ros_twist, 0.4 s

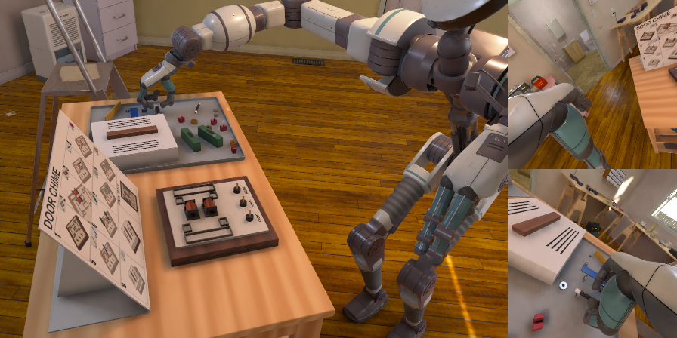R 562 -785 31, 0 -1 -100, 92 -39 0, 9, tips 24 37 134, 26 78 135, 8 55 93. L 617 291 294, 0 0 -100, -100 -9 0, 119, tips 22 14 152, 30 -130 154, 6 -130 154. Base. Camera 1180 470 732, -54 -62 -57, -78 63 5

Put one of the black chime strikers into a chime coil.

right_twist: {linear: {x: 0.001, y: 0.003, z: -0.031}, angular: {x: 0.00, y: 0.00, z: 0.00}}
right_gripper: {position: 0.009}
right_thumb: {thumb_x: 0.000, thumb_y: 0.000, thumb_z: 0.000}
right_index: {index_x: 0.000, index_y: 0.000, index_z: 0.000}
right_middle: {middle_x: 0.000, middle_y: 0.000, middle_z: 0.000}
left_twist: {linear: {x: 0.000, y: 0.000, z: 0.000}, angular: {x: 0.00, y: 0.00, z: 0.00}}
left_gripper: {position: 0.119}
left_thumb: {thumb_x: 0.000, thumb_y: 0.000, thumb_z: 0.000}
left_index: {index_x: 0.000, index_y: 0.000, index_z: 0.000}
left_middle: {middle_x: 0.000, middle_y: 0.000, middle_z: 0.000}
cmd_vel: {linear: {x: 0.000, y: 0.000}, angular: {z: 0.000}}
